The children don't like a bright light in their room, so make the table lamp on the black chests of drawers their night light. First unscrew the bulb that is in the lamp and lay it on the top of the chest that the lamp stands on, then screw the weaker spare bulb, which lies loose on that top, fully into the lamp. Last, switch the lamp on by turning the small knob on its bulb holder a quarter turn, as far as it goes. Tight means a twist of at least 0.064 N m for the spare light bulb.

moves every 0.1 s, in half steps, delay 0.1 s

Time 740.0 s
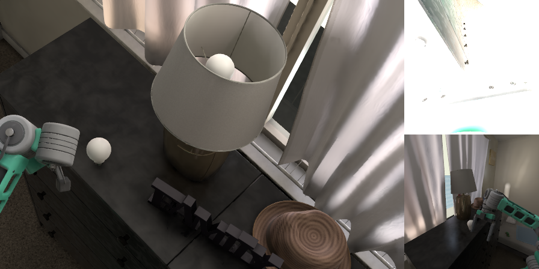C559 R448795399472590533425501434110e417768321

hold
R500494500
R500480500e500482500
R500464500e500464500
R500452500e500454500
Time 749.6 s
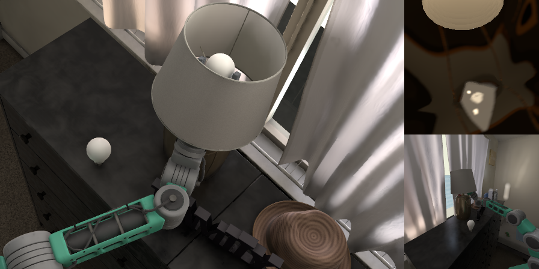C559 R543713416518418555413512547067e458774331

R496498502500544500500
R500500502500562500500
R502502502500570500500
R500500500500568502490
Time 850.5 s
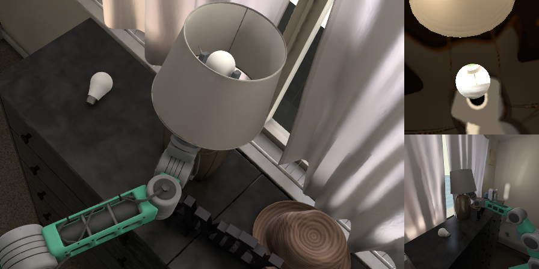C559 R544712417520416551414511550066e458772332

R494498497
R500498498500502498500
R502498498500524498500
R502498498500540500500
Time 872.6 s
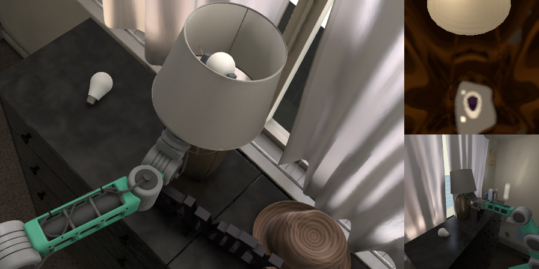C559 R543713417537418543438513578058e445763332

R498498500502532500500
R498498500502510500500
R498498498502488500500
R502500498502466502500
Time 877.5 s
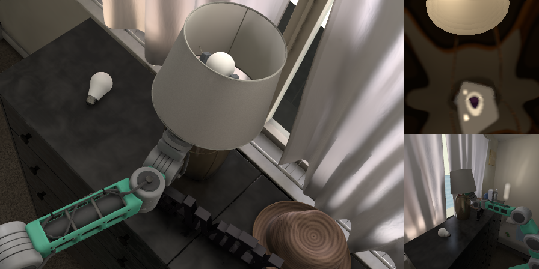C559 R544713417531418548427512567066e450765331

R496500498498458498500
R498500498500482498500
R502500498500504498500
R500500498500526498500
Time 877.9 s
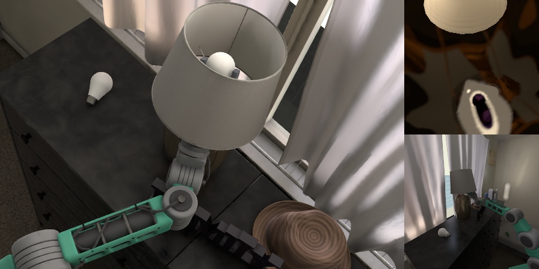C559 R543713417515418555411512543058e461773331

R502500498500542500497
R502500498500552500500
R502500498500558500500
R502500498500556500500
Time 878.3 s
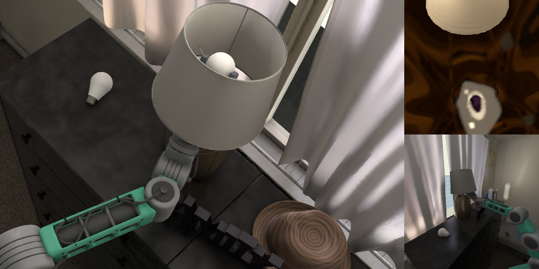C559 R543713417531418548428513569058e448764331

R500500498500552500500
R500500498500540502500
R498500500502528502500
R498500498502516500500
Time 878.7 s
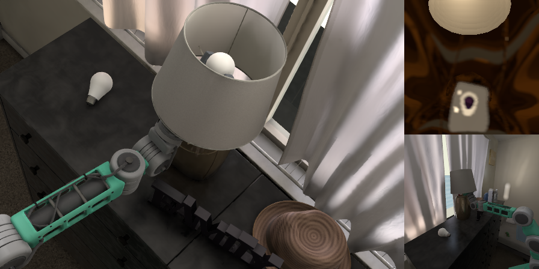C559 R543713417545418536455513588058e440762335

hold
R500500498
hold
R500500498500498500508
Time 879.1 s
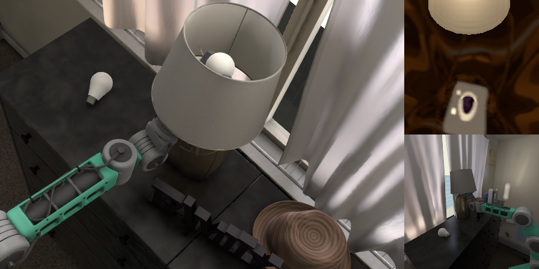C559 R543713417547418533459513590058e440762335

R500500498500490500500
R500500498502478500500
R500500498502460502500
R500500498500442502500
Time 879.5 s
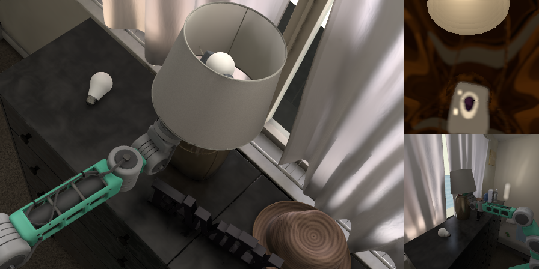C559 R543713417541418539446513583062e442762333

R500500498500432500500
R500498498500430498490
R498500498500440498500
R494500497500456496500
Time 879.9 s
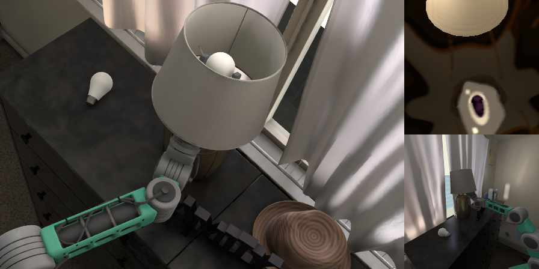C559 R544713417521418553415512551066e457770331

R496500498498480498500
R500500498498506498500
R502500498500528500500
R502500498500542500500
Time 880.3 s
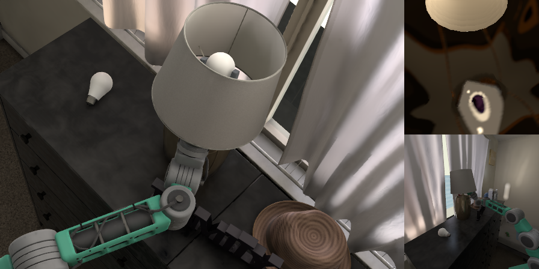C559 R543713417520418554415513551058e458771331

R498500500500540500500
R500500500500532500497
R498500500500520500500
hold
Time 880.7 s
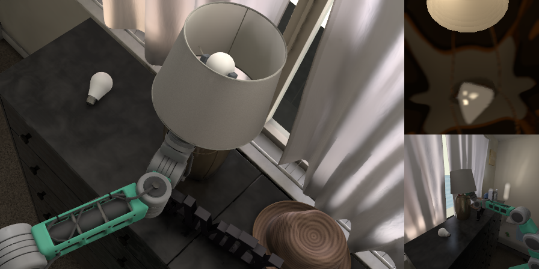C559 R543713417532418548429513570058e449765331

hold
R500500498
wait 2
R500500498500510500500
R502500498500522500500
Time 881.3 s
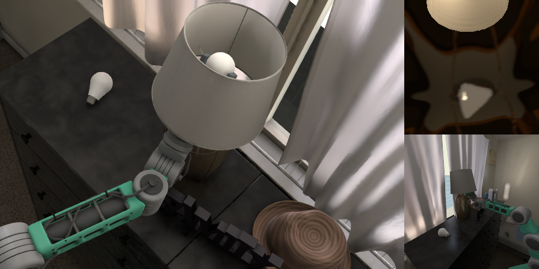C559 R543713417532418547430513570058e447764331

R502500498500534500500
R502500498500542500500
R500500500500538500500
R500500500502530500500
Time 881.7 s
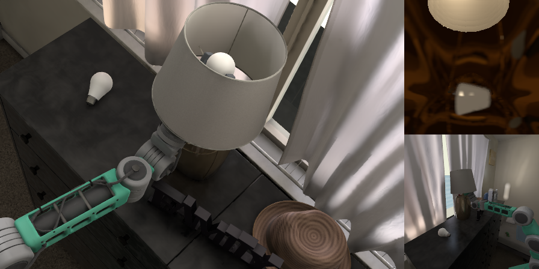C559 R543713417543418538450514586058e441762334

R500500500502516500500
hold
R500500498
hold
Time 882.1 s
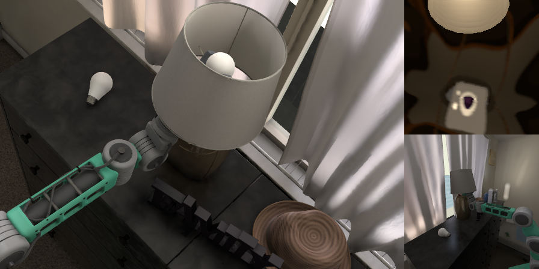C559 R543713417546418533459513590058e440762335

R500500498500498500508
R502500498500488500500
R502500498500476502500
R502500500500458502500
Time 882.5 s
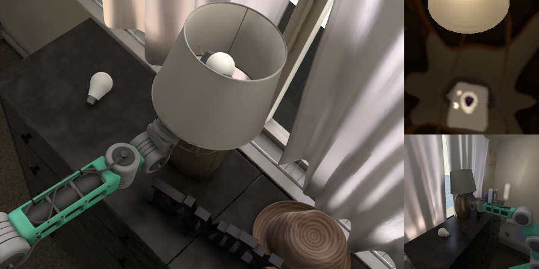C559 R543713417544418537451513586063e441762333

R500500500500442500500
R500500500500432498500
R500500498500430498490
R496500498500442498500
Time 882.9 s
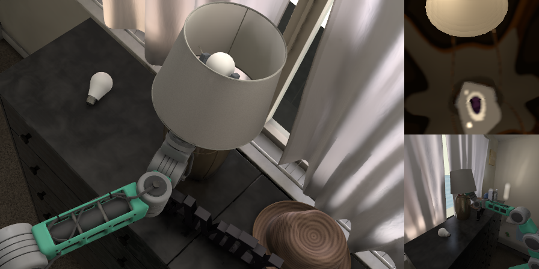C559 R544713417524418552419512557066e455769331

R496500498498460498500
R496500498498486498500
R500500498500512498500
R502500498500532500500
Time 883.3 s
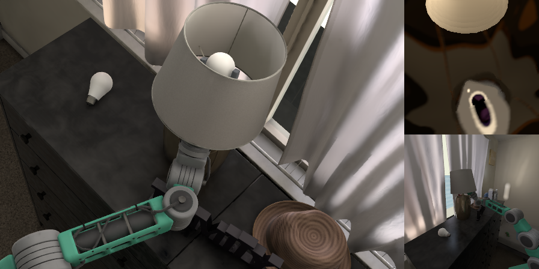C559 R543713417517418555412513546058e460772331

R502500498500542500500
R500500498500540500500
R498502500500530500500
R498502500500516500500
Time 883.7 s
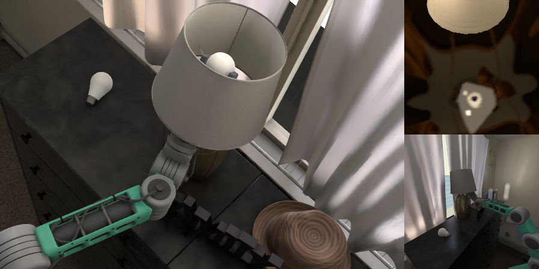C559 R543713417531418549428513568058e450765331

R500502500500506500500
hold
hold
R500500496500510500500
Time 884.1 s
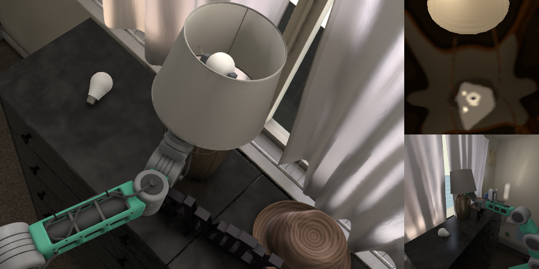C559 R543713417532418548430513570058e449765331

R500500496500522500500
R502502498500534500500
R502502498500542500500
R500502498500538502500
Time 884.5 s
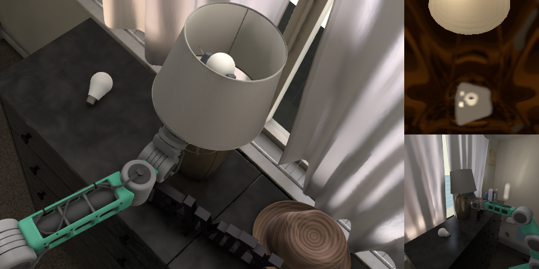C559 R543713417540418541443513581058e444763332

R498500498502528502500
R498500498502516500500
hold
hold
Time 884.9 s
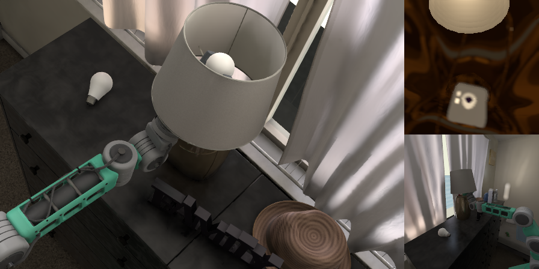C559 R543713417547418534459513590058e440762335

hold
R500500498500488500508
R500502500500474500500
R500500498502456502500
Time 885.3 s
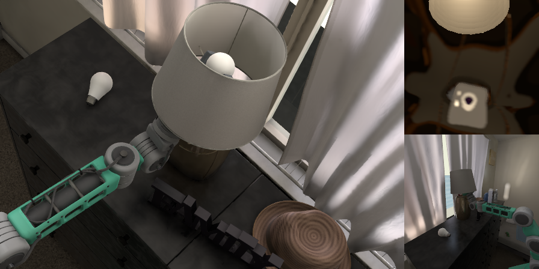C559 R543713417544418537452513586058e441762334

R500500498500440502500
R498498498500432500500
R498498498500430498490
R496500498500442496500
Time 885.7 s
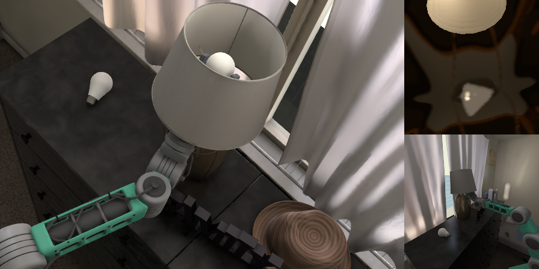C559 R544713417525418552419511557066e454768331

R496502498498460496500
R496500498498486498500
R498498498500510498500
R500498498500530500500
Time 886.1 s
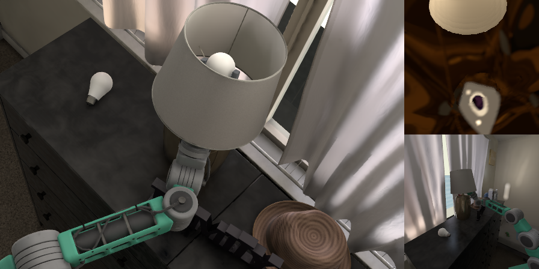C559 R543713417517418555412513546058e460772331

R500498498500542500500
R498498500500540500500
R498498500502530500500
R498498500502516500500
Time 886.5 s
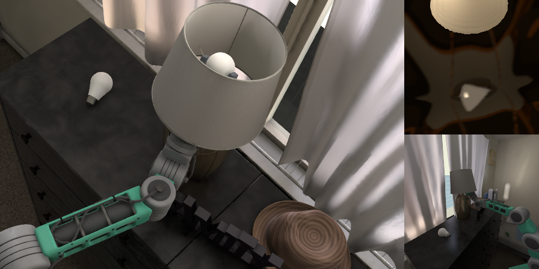C559 R543713417531418549428513568058e450765331

hold
hold
R498498498500500500500
hold
R500498498500504500500
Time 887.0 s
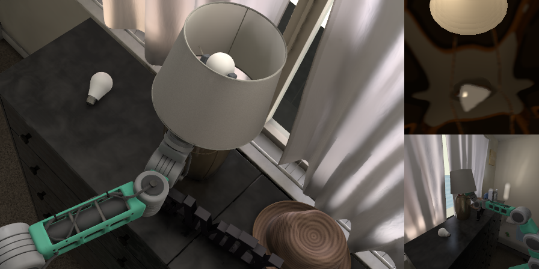C559 R543713417532418548429513570058e449765331

R500498498500514500500
R502498498502526500500
R502498498502538500500
R502498498500542500500
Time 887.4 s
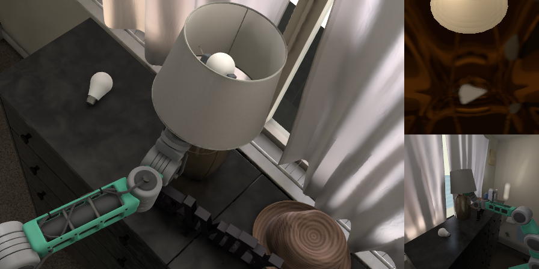C559 R543713417538418543439513578058e444762332

R500498500500536500500
R500498500502524500500
R500498498502512500500
hold
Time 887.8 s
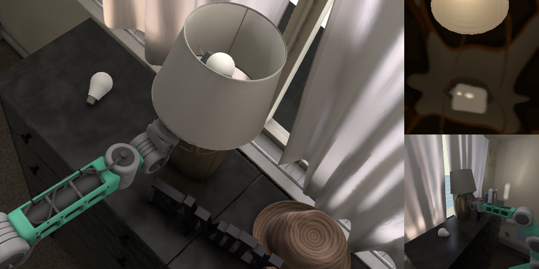C559 R543713417546418534458514590058e440762335

hold
R500498498502488500508
R500500500500474500500
R502500500500456502500
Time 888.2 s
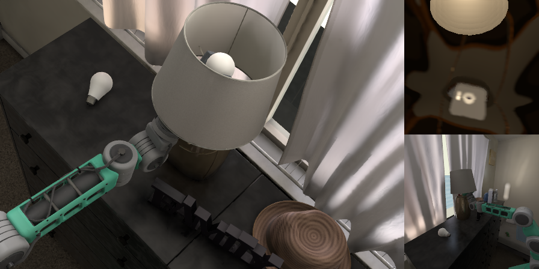C559 R543713417546418535456513589058e440762335

R502500500500442502500
R502500500500432500500
R500500498500430498490
R498502498500444498500
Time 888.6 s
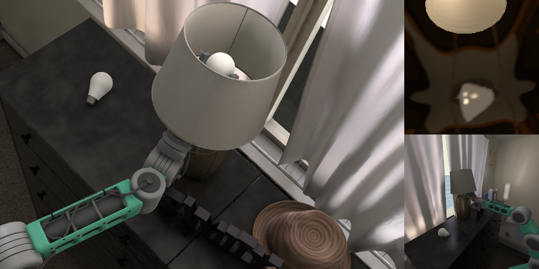C559 R544713417527418551422512561066e455768331

R496502498498462498500
R496502500498486498500
R500500498500510498500
R502500498500532500500
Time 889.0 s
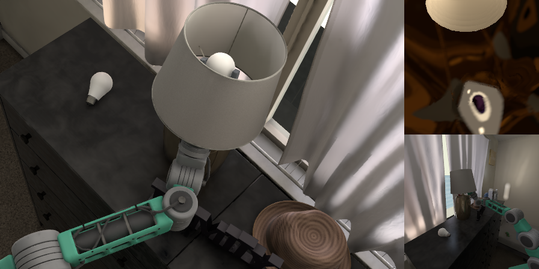C559 R543713417516418555411513544058e460772331

R502500500500544500500
R500502500500540500500
R500502500500530500500
R500502500500516500500
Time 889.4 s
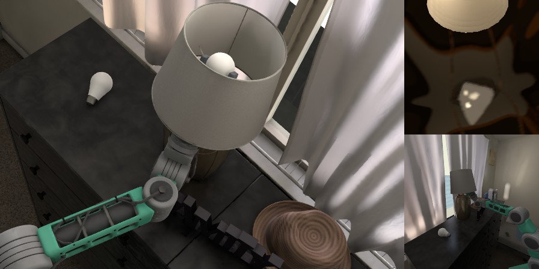C559 R543713417528418550425513564058e451766331

hold
hold
R500502498500510500500
R502502498500522500500
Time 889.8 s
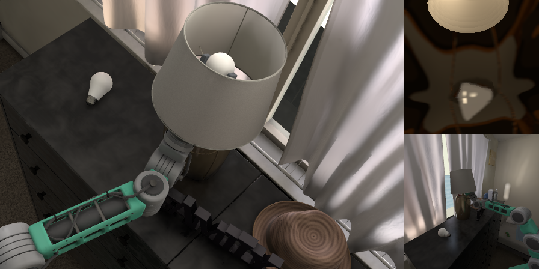C559 R543713417532418547430513570058e448764331

R504502498500534502500
R502502498500542502500
R500502500500540500500
R500500500502530500500
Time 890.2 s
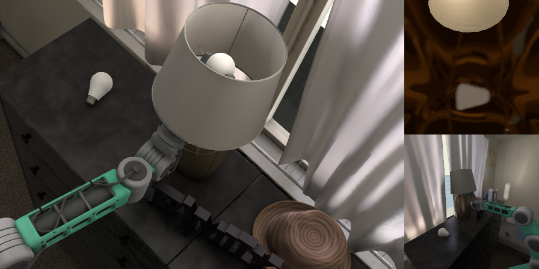C559 R543713417542418540447513583058e442762332

R500500498502516500500
hold
hold
R500500498500500502508
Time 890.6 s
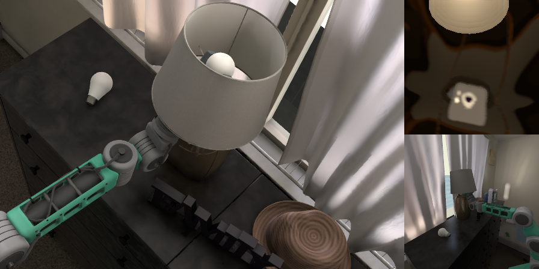C559 R543713417546418534458513590058e440762335

hold
hold
hold
hold
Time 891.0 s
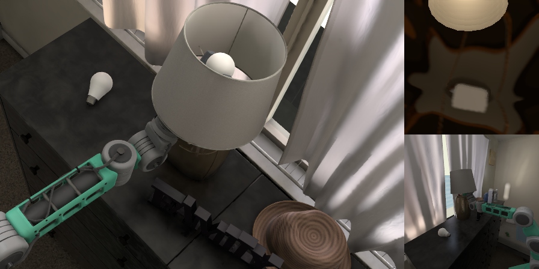C559 R543713417547419534458513590063e440762335

hold
hold
hold
R498512498498496504500
R496526496495490510500
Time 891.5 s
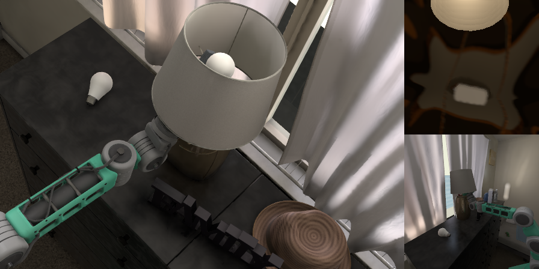C559 R543713417547419534458513590066e439761334

R493532491493486513500
R493538493490486515500
R494540497488486515500
R494540499486484515500
